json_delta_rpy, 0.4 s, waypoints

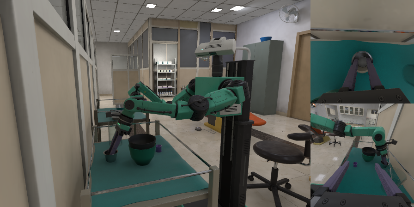R 496 -88 966, -1 95 -30, 100 1 0, 80. L 681 124 818, 45 6 -89, 14 -99 0, 26. Camera 703 896 1164, -28 -94 -17, -96 29 -1

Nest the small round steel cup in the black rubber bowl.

{"right": {"position": {"x": 0.4, "y": 0.1, "z": -0.2}}, "left": {"position": {"x": 0.4, "y": 0.0, "z": 38.0}, "grip": 0.46}}
